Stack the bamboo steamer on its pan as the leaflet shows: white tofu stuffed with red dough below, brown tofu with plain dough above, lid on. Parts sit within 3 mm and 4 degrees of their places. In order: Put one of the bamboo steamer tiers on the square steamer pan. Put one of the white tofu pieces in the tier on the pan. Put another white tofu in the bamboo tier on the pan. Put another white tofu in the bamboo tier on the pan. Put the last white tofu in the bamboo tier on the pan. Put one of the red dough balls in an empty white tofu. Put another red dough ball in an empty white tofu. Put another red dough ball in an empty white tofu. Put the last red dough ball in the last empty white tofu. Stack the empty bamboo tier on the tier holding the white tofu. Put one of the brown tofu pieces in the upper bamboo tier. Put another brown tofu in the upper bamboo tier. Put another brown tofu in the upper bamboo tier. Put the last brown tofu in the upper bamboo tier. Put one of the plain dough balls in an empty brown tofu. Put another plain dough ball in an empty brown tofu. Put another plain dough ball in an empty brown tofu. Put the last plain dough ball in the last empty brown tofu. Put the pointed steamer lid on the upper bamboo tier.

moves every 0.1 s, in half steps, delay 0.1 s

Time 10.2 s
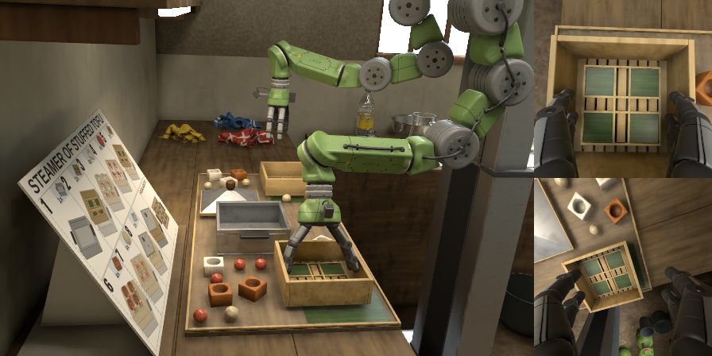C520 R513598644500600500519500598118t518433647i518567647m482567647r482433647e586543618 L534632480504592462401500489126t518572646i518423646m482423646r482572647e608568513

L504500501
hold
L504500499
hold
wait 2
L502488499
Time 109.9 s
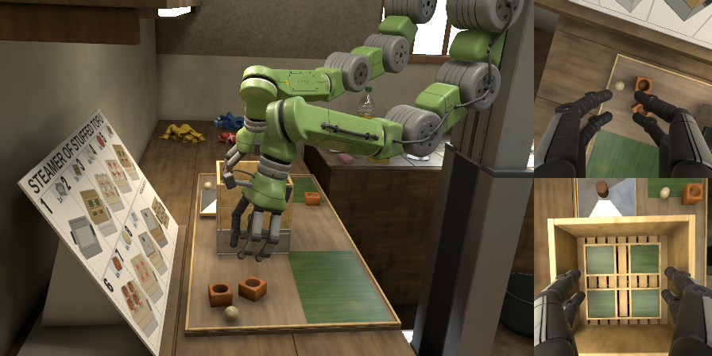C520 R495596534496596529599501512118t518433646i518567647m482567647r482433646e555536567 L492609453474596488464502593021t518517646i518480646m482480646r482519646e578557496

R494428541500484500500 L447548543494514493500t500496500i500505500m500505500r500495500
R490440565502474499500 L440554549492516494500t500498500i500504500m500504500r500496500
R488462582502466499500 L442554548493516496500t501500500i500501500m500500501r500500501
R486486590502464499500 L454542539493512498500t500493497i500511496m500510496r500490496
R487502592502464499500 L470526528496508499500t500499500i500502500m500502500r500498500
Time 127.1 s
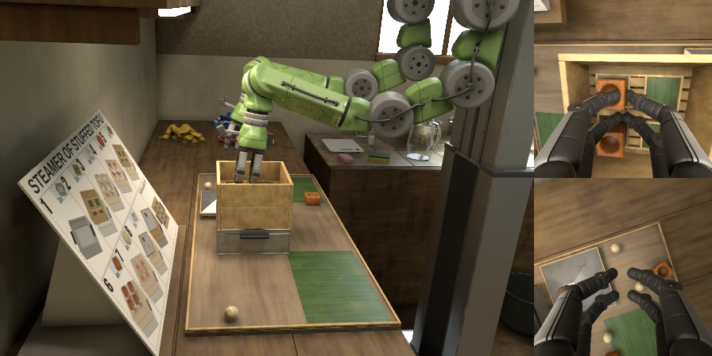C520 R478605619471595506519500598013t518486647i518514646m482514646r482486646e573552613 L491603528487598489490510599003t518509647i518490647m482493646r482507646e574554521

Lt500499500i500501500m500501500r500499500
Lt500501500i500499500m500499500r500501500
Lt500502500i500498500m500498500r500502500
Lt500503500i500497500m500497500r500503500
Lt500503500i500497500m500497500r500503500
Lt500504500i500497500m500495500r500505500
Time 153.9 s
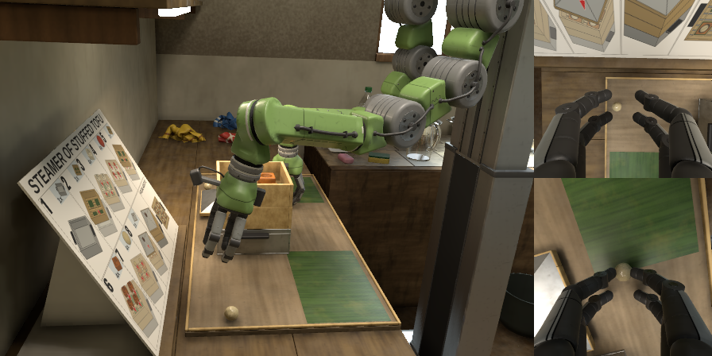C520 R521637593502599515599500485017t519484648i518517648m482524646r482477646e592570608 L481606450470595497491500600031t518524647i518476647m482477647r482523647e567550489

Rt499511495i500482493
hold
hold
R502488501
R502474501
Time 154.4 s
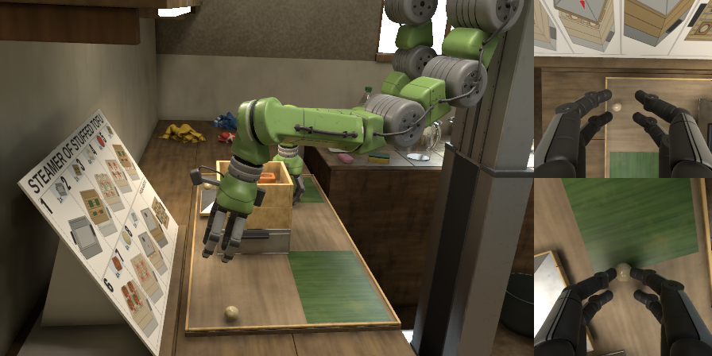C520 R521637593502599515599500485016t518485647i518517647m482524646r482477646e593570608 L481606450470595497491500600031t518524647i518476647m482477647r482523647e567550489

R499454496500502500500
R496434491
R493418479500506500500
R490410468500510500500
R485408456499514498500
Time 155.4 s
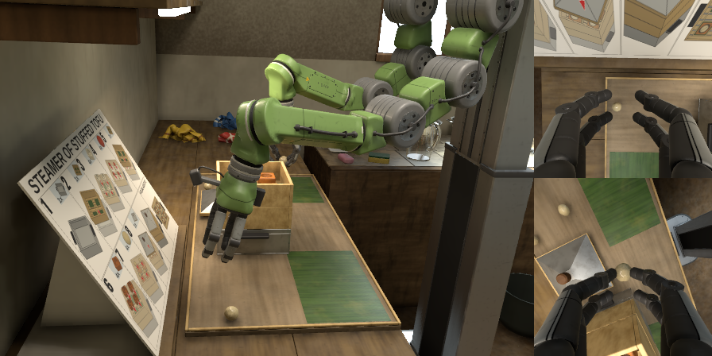C520 R513597574505599515594501467016t518485647i518517647m482524646r482477646e576552598 L481606450470595497491500600031t518524647i518476647m482477647r482523647e567551489

R470450417498526499500
R469466411498526501500
R468482407498526501500
R469494411499526502500
R476500430499522502500
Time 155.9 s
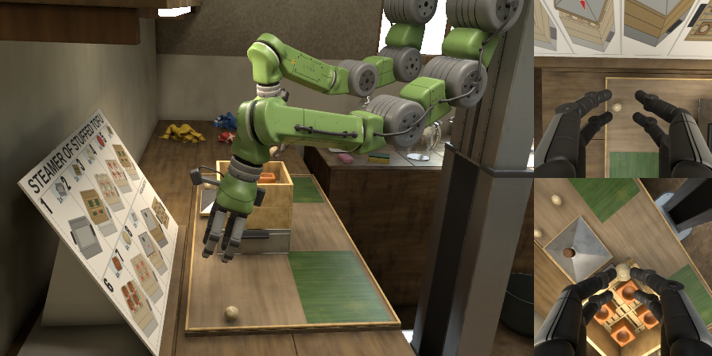C520 R505587549509599513583500445016t518485647i518517647m482524646r482477646e560542582 L481606450470595497490500600031t518524647i518476647m482477647r482523647e567551489

R484502453498514501500
R493502479
R501500498497502503500
hold
hold
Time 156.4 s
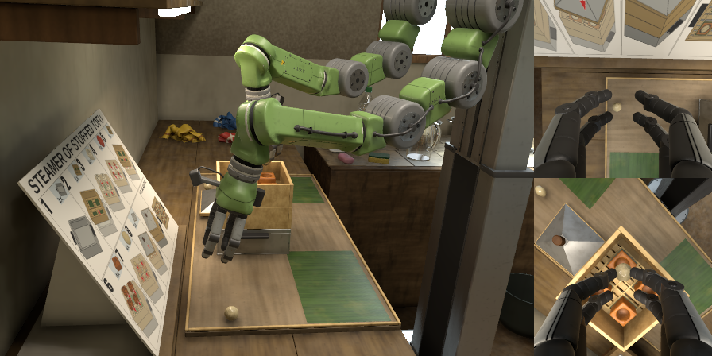C520 R501588540510599512578500437016t518485647i518517647m482524646r482477646e556542577 L481606450470595497491500600031t518524647i518476647m482477647r482523647e567551489

R502518506
R500536508e502520506
R500542508498500501500e503516505
R502538506e503514505
R503528503
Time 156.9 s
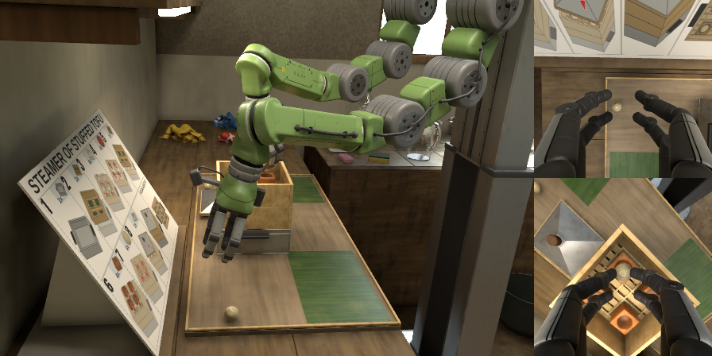C520 R501595541510599511578499437016t518485647i518517647m482524646r482477646e557546579 L481606449470595497491500600031t518524647i518476647m482477647r482523647e567551489

R503516503
R502506501
hold
hold
hold
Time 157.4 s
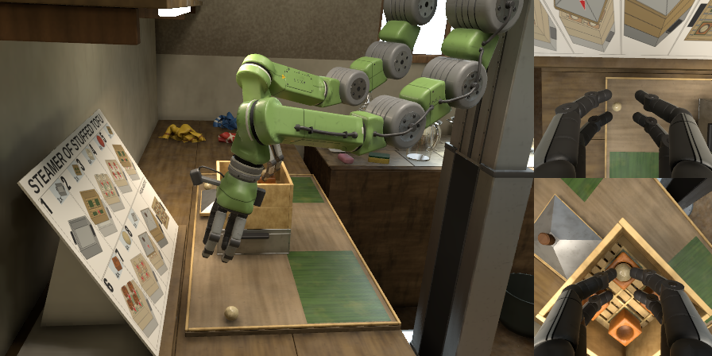C520 R501599541509599511578500437016t518485647i518517647m482524646r482477646e557547579 L481606450470595497491500600031t518524647i518476647m482477647r482523647e567551489

Rt500501500i500499500
Rt500501500i500499500
R503498503t500499500i500501500m500501500r500499500
Rt500499499i500501499m500502500r500498500
Rt500498499i500501499m500503500r500497500
Rt500497500i500502500m500504500r500496500
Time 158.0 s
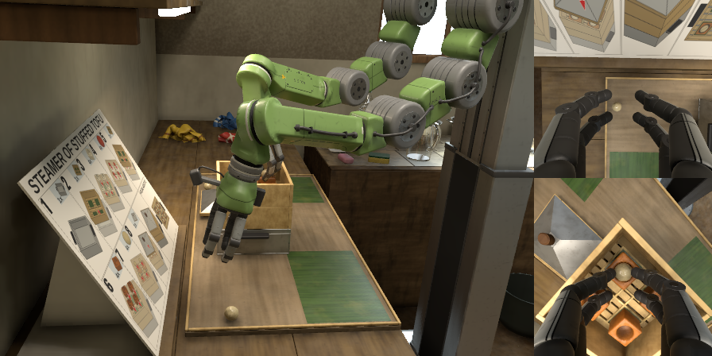C520 R501599541509599511578500437021t518482647i518520647m482526647r482475646e557548579 L481606450470595497491500600031t518524647i518476647m482477647r482523647e567551489

Rt500493500i500506500
Rt500494500i500505499m500501500r500499500
Ri500503499m500499500r500501500
Rt500499500m500497500r500503500
Rm500496500r500504500
Rr500503500
hold
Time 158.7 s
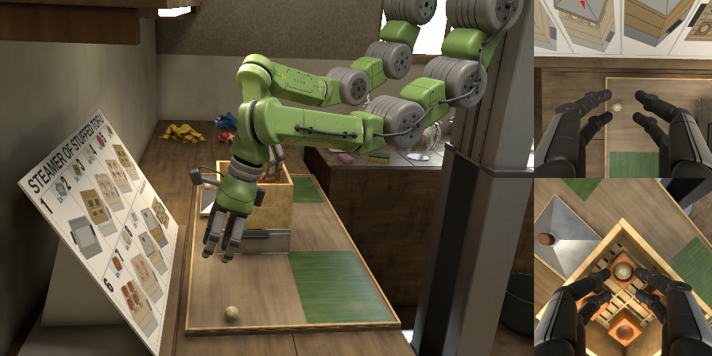C520 R501599541509599511578500437032t518476647i518524647m482524647r482476646e557548579 L481606450470595497491500600031t518524647i518476647m482477647r482523647e567551489

hold
R501482504500498500500 L508508500499496498500
R500464508500494500500 L515522500500490494500
R493456522502486499500 L522540498501482489500
R485458537502474499500 L530554496501478487500
R481472546502468499500 L534562495503476487500
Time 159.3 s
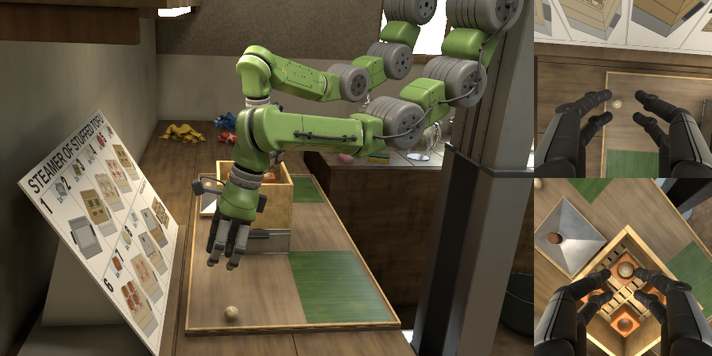C520 R500592544509599512583500444032t518476647i518524647m482524647r482477646e557543580 L484613449476597495481500598031t518524647i518476647m482477647r482523647e567552489

R480486549503464497500e496464516 L534560495503474487500e497504497
R478496549503462497500e496468516 L528548497501480489500e495502497
R478498549504464499500 L520532499500486494500
R480500551504464501500 L513516501
R480498551502464501500 L504500501500498500500
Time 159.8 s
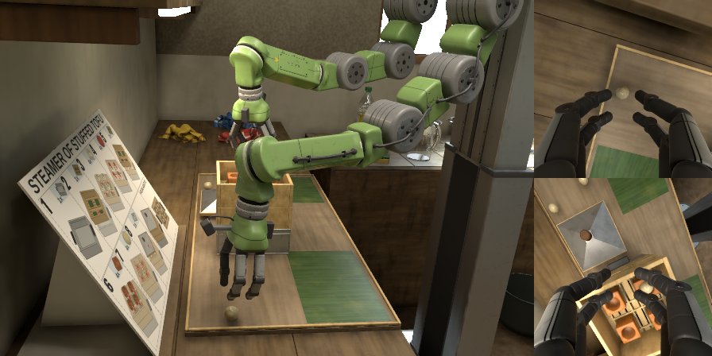C520 R492589558504598518598499478032t518476647i518524647m482524647r482477646e556538585 L491627447487599494463500593031t518524647i518476647m482477647r482523647e567553488

R480502551502464499500
R480506549504462499500
R478508549504464501500
R480508549502464501500 L501498502
R480508549502464501500
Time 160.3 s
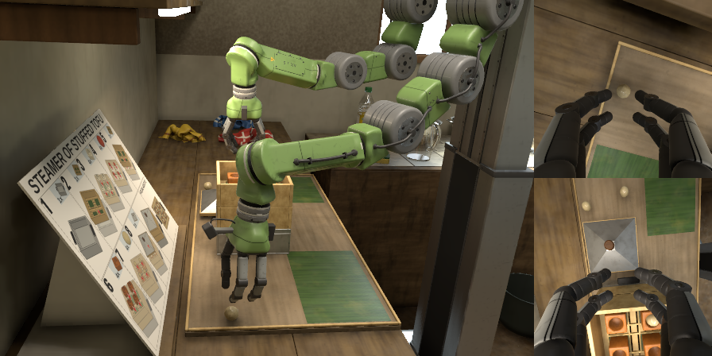C520 R486591571498598520599499513032t518476647i518524647m482524647r482477646e557539591 L491626447487599494463500593031t518524647i518476647m482477647r482523647e567553488

R480508551502464501500
R480508551502464501500
R480508551503464503500
R480508549503462503500
R480508551502462501500
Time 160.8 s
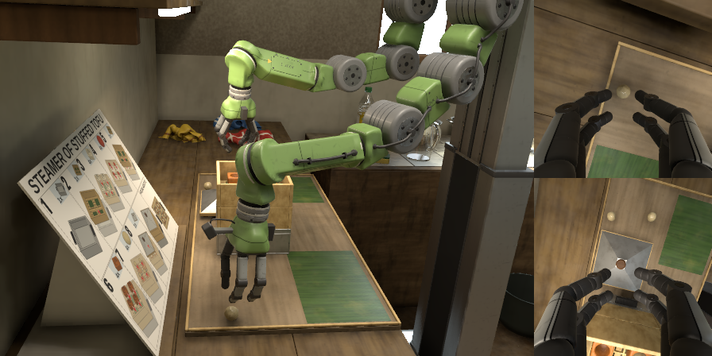C520 R480593583490597521590500544032t518476647i518524647m482524647r482477646e559542597 L491626447487599494463500593031t518524647i518476647m482477647r482523647e567553488

R480508551502464501500
R480510549503464503500
R480512549503464503500
R480516551501464504500
R480518551501464504500
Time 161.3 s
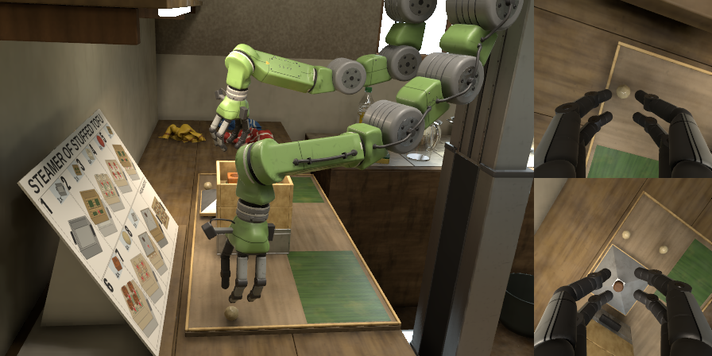C520 R473597598481597517567500574032t518476647i518524647m482524647r482477646e560544603 L491626447487599494463500593031t518524647i518476647m482477647r482523647e567553488

R480518551503464503500
R480516551501464502500
R480518551501462502500
R478516549501462504500
R480516549501464504500
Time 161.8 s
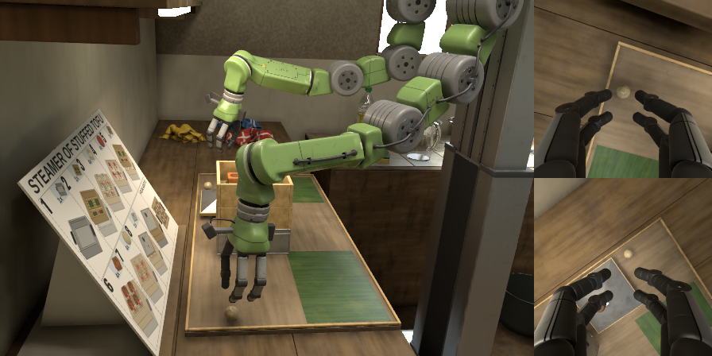C520 R466602611475596511536499593032t518476647i518524647m482524647r482477646e559546609 L491626447487599494463500593031t518524647i518476647m482477647r482523647e567553488

R484516541501470504500
R488514532501478504500
R495506520501488502500
hold
R502498501
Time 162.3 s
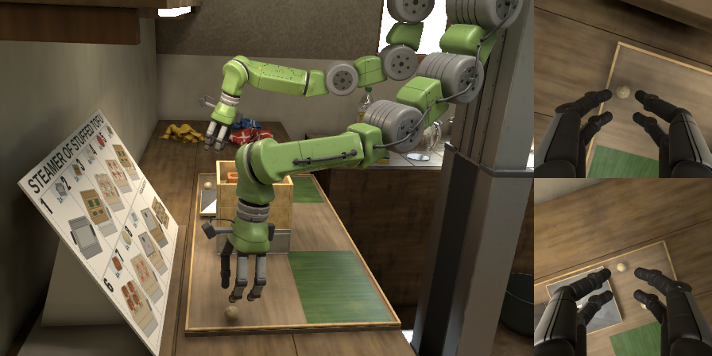C520 R463605618472596506520499598032t518476647i518524647m482524647r482477646e558547613 L491626448487599494463500593031t518524647i518476647m482477647r482523647e567553488

hold
hold
hold
R502498499
hold
R502498499
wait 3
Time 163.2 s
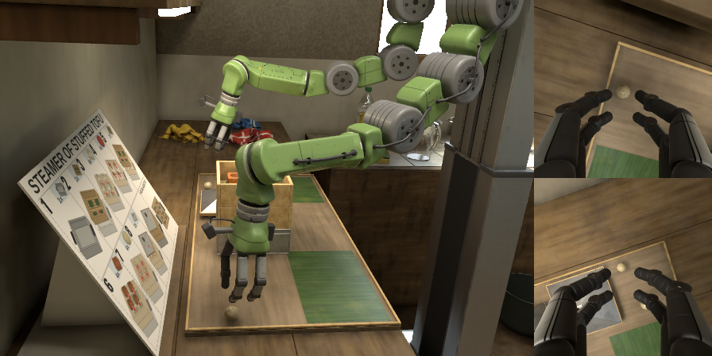C520 R463605618472596506520499598032t518476647i518524647m482524647r482477646e558547613 L491626447487599494463500593031t518524647i518476647m482477647r482523647e567553488

L505512503
L509528504
L509536504
L507536502
L505530503
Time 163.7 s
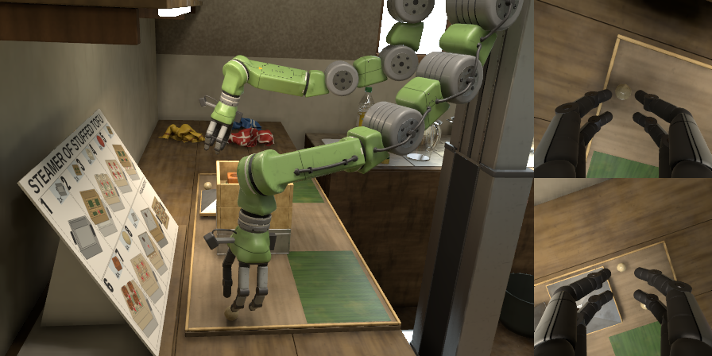C520 R463605618472596506520499598032t518476647i518524647m482524647r482477646e558547613 L493634448487599495463500593031t518524647i518476647m482477647r482523647e567554488

L502520501
hold
L502500501
hold
hold
Lt500491500i500509500
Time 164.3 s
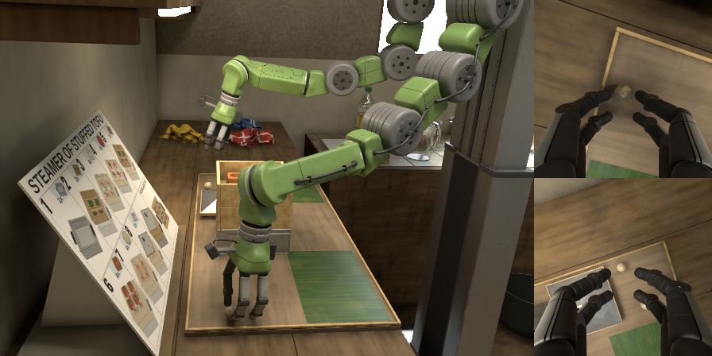C520 R463605618472596506520499598032t518476647i518524647m482524647r482477646e558547613 L493637448487599494463500593031t518524647i518476647m482477647r482523647e567554488

hold
hold
Lt500496499i500505499
Lt500494499i500507498
Lt500492497i500510496
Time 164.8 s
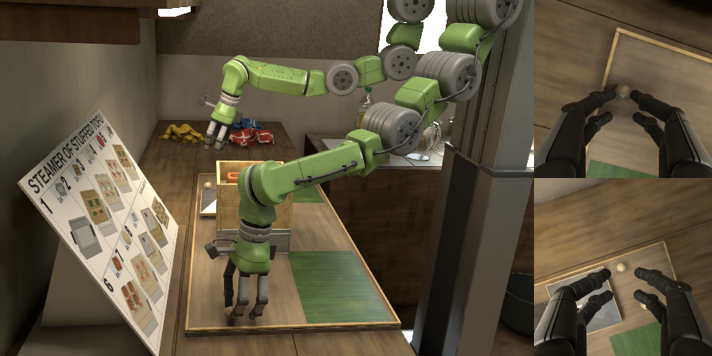C520 R463605618472596506520499598032t518476647i518524647m482524647r482477646e558547613 L493637448487599494463500593018t518516647i518482648m482477647r482523647e567554488

Lt500491497i500513495
Lt500490496i500515494
Lt500490495i500517493
Lt500489495i500518493
hold
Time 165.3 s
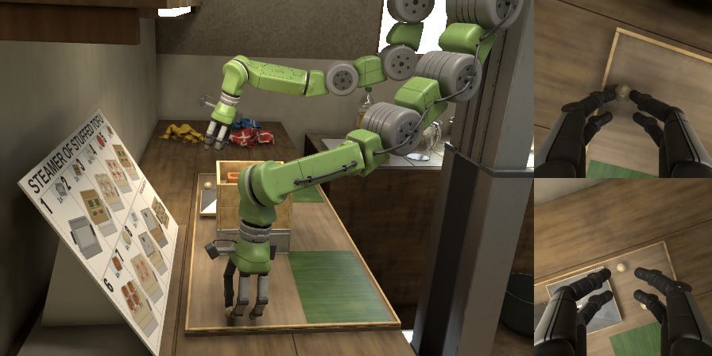C520 R463605618472596506520499598032t518476647i518524647m482524647r482477646e558547613 L493637448487599494463500593016t518515647i518483647m482477647r482523647e567554488

hold
L501486502
L501470504
L502454516500498500500
L502440532500494500500
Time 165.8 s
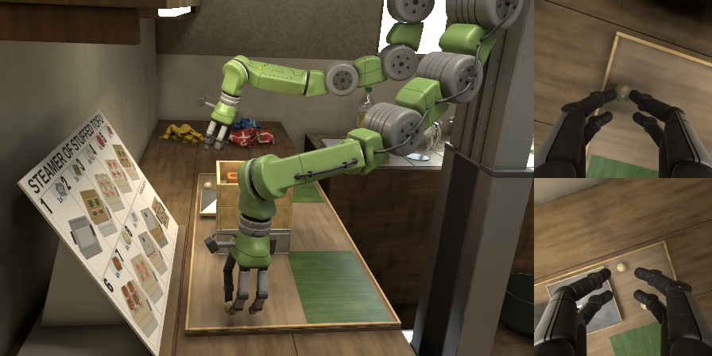C520 R463605618472596506520499598032t518476647i518524647m482524647r482477646e558547613 L493630450486599494462500593016t518515647i518483647m482477647r482523647e568555489

L500434556502490499500
L497434575502486499500
L497434583500484500500
L498432587499484498500
L498434587501484498500
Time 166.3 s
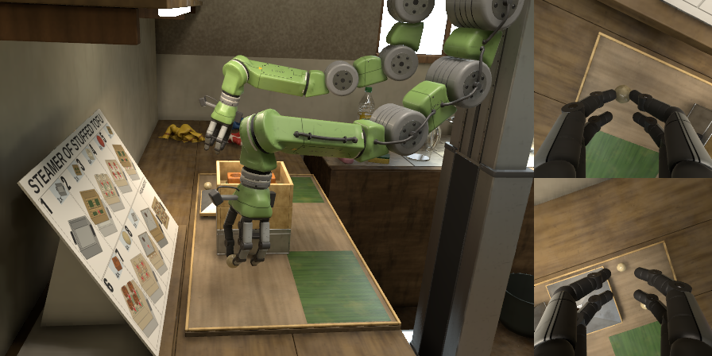C520 R463605618472596506520499598032t518476647i518524647m482524647r482477646e558547613 L492613468487599492451500587016t519515647i518483647m482477647r482523647e573557499

L496434588502484499500
L498434587502484499500
L498434587501482498500
L496436588501482498500
L496438590502484499500
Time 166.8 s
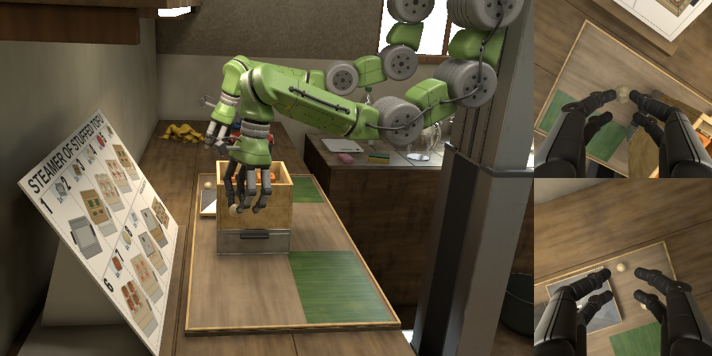C520 R463605618472596506520499598032t518476647i518524647m482524647r482477646e558547613 L491595492488599491438500578016t519515647i518483647m482477647r482523647e572553508

L498448596502482499500
L497460600499482498500
L498474602499482498500
L497486598502482499500
L498498579502484499500
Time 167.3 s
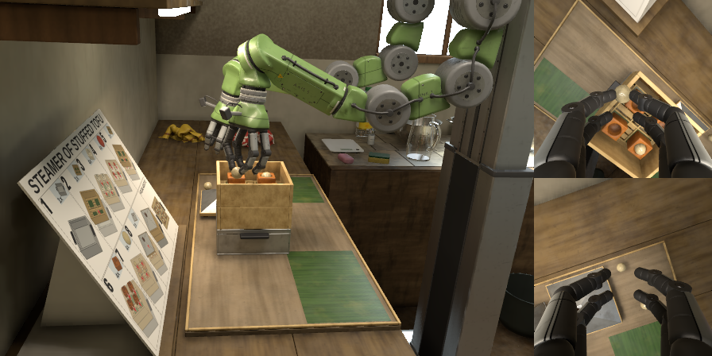C520 R463605618472596506520499598032t518476647i518524647m482524647r482477646e558547613 L489586519490599489426500567016t519515647i518483647m482477647r482523647e569549518

L500502554500490500500
L503502526502496499500
L503500505502498499500
R503498497
hold
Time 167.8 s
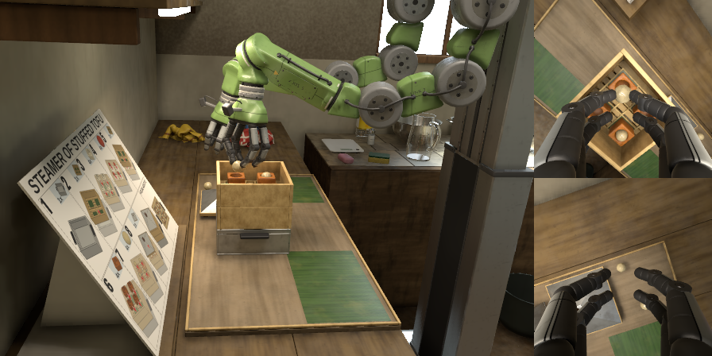C520 R463605618472596506520499598032t518476647i518524647m482524647r482477646e558547613 L489587526491599488422500563016t519515647i518483647m482477647r482523647e567549521

hold
hold
hold
L501498498
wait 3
L504518499
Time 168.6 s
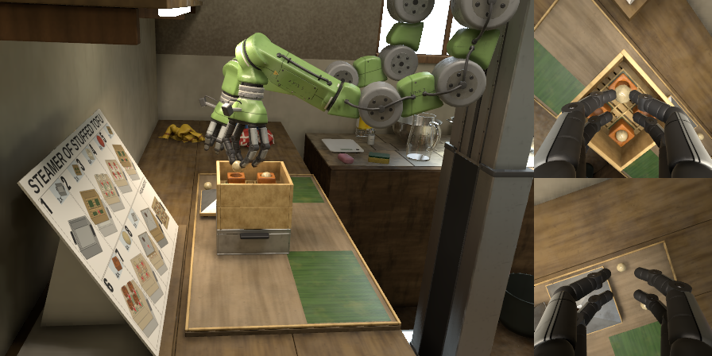C520 R463605618472596506520499598032t518476647i518524647m482524647r482477646e558547613 L489587526491599489422500563016t519515647i518483647m482477647r482523647e567549521

L504538501
L504544499
L504540499501500502500
L504532499
L504520499
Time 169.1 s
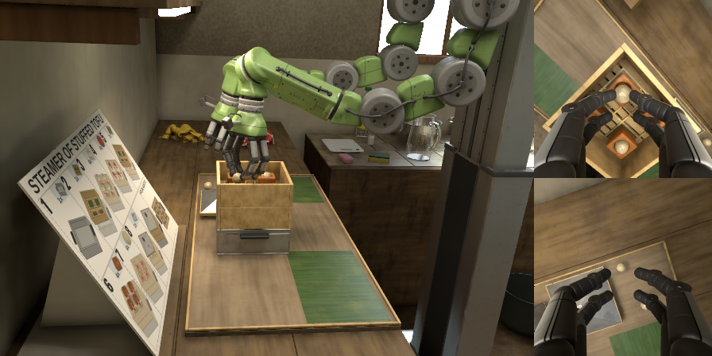C520 R463606618472596506520499598032t518476647i518524647m482524647r482477646e558547613 L489598526491599489422500563016t519515647i518483647m482477647r482523647e569554521

hold
hold
hold
L502500499t500499500i500501500
Lt500499500i500501500
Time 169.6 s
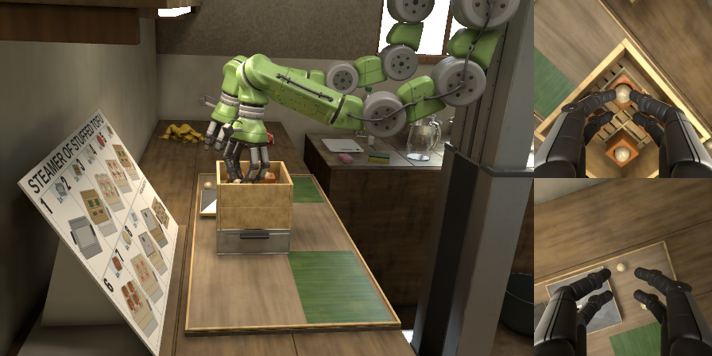C520 R463605618472596506520499598032t518476647i518524647m482524647r482477646e558547613 L489599526491599489422500563017t519516647i518483647m482477647r482523647e570554521

Lt500501500i500499500m500499500r500501500
Lt500501499i500499499m500498500r500502500
Lt500502499i500499499m500497500r500503500
Lt500503500i500498500m500496500r500504500
Lt500504500i500497500
Lt500505500i500495500m500500499r500500499
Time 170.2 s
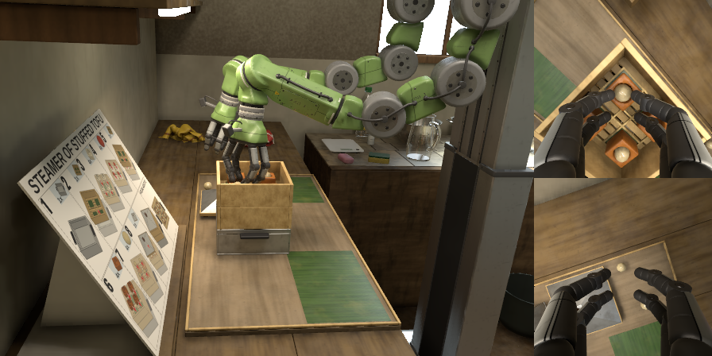C520 R463605618472596506520499598032t518476647i518524647m482524647r482477646e558547613 L489599526491599489422500563024t518520647i518480647m482473647r482527647e570554521

Lm500503500r500497500
Li500498500
hold
hold
hold
R496508501500502500500 L503482497
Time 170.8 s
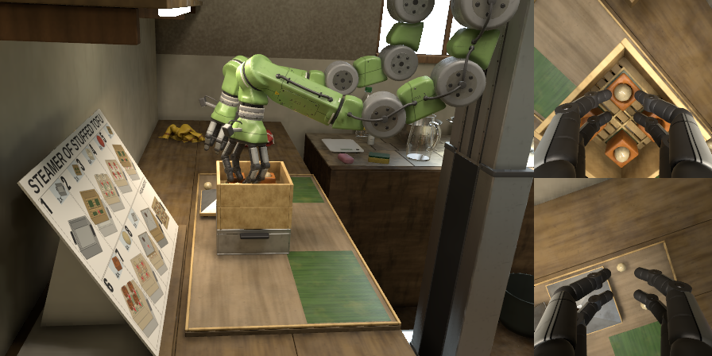C520 R463606618472596506520499598032t518476647i518524647m482524647r482477646e558547613 L489598526491599489422500563031t518523646i518476647m482476647r482524647e570554521

R490520503498506501500 L504466493498502501500
R480538503498512501500 L509456473498506501500
R472550503500516500500 L516456450498508501500
R468558504500518500500 L524472426497512503500
R470558504500520500500 L528488408497518503500
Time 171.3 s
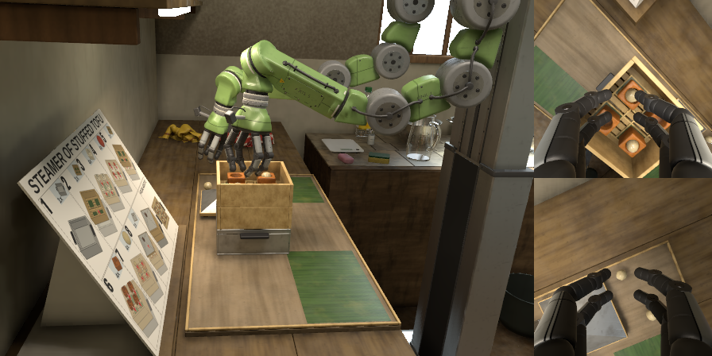C520 R456617619474596509531500595032t518476647i518524647m482524647r482477646e550546613 L492589516488598488426500568031t518523646i518476647m482476647r482524647e573552517

R476544502498516501500 L530500401497520503500
R484528500499510502500 L532510401495518503500
R494514502 L533518403495518503500
L531522405495518503500
L529526406495518503500
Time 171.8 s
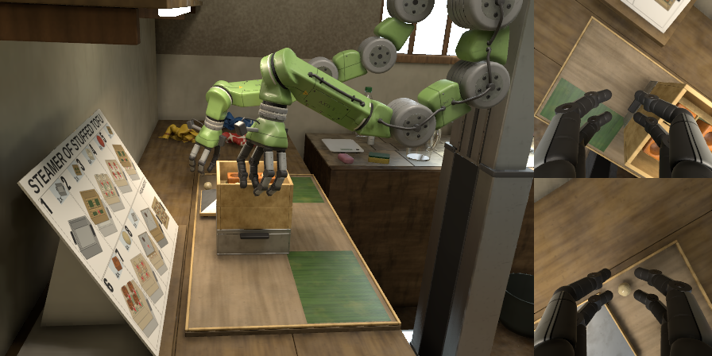C520 R452625620474596510539501592032t518476647i518524647m482524647r482477646e543544613 L501593486482597487442500581031t518523646i518476647m482476647r482524647e583557509

R504498499500500500500 L529528406495518505500
R502498499 L529526406495518505500
L532528407495518505500
L528530410497516505500
L528532416497514505500
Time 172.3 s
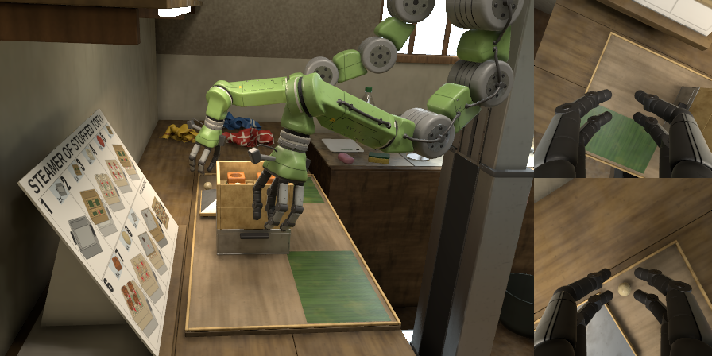C520 R452625620474596510539501592032t518476647i518524647m482524647r482477646e543544613 L507601463476596488455500589031t518523646i518476647m482476647r482524647e590560503

L522528434497512505500
L516520457497508503500
L507510480
hold
L502498501
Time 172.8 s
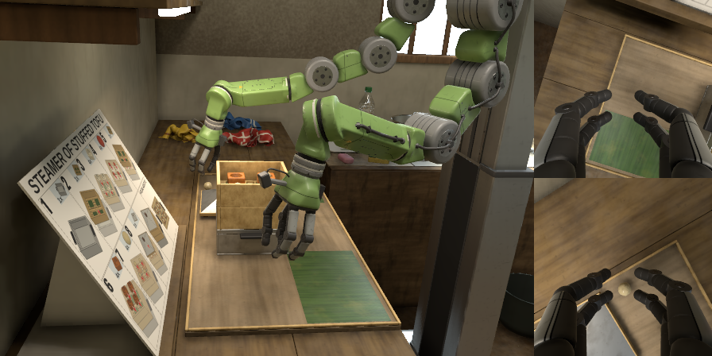C520 R452625619474596510539501592032t518476647i518524647m482524647r482477646e543544613 L510606452473596488461500592031t518523646i518476647m482476647r482524647e591562500

hold
hold
hold
R508514500500502500500 L502498501500502500500
R512528499502502499500
R510536499
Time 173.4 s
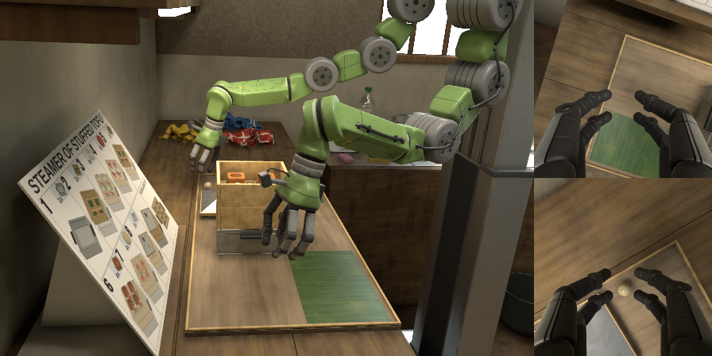C520 R453627619475596511540500592032t518476647i518524647m482524647r482477646e543545612 L510605453473596488461500592031t518523646i518476647m482476647r482524647e591562500

R506536498
R506532498
R504520501
R502508501
hold
